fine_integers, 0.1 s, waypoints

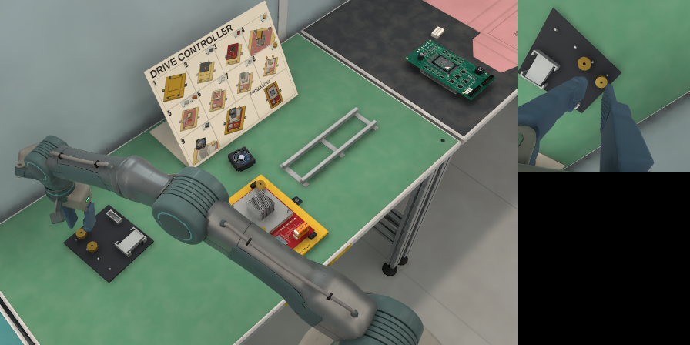R 739 276 77, 4 2 -100, 81 59 4, 28. Base. Camera -120 407 1273, 46 -38 -80, -63 -78 1
73895,27588,7650,14082,27826,562,2814,0,0,0

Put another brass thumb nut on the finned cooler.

74700,28401,7560,13598,28059,646,2815,-1,-25,2
